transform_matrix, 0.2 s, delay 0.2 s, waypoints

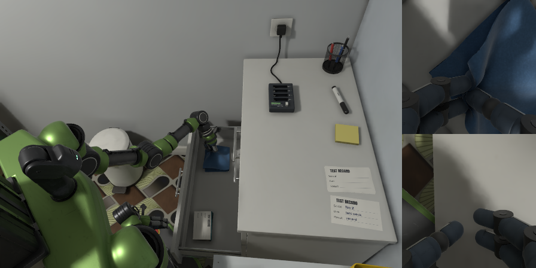R 203 62 101, 65 -45 -61, 51 -35 79, 10, tips 0 -14 146, 12 13 147, -12 13 147. L 651 262 60, 0 2 -100, 4 -100 -2, 0, tips 0 6 143, 12 -7 145, -12 -7 145. Camera 147 -516 1480, 30 51 -81, 77 -62 -11
right matrix: 0.568 0.507 0.648 0.203 0.823 -0.348 -0.449 0.062 -0.002 0.789 -0.615 0.101; gripper: 0.010; thumb: 0.000 -0.014 0.146; index: 0.012 0.013 0.147; middle: -0.012 0.013 0.147
left matrix: 0.999 0.040 -0.002 0.651 0.040 -0.999 0.025 0.262 -0.001 -0.025 -1.000 0.060; gripper: 0.000; thumb: 0.000 0.006 0.143; index: 0.012 -0.007 0.145; middle: -0.012 -0.007 0.145

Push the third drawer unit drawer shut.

right matrix: 0.566 0.507 0.650 0.203 0.824 -0.346 -0.448 0.062 -0.003 0.790 -0.614 0.102; thumb: 0.000 -0.014 0.145; index: 0.012 0.013 0.146; middle: -0.012 0.013 0.146
left matrix: 0.999 0.046 -0.004 0.651 0.046 -0.999 0.021 0.262 -0.003 -0.021 -1.000 0.080; thumb: 0.000 0.001 0.141; index: 0.012 -0.003 0.144; middle: -0.012 -0.002 0.143
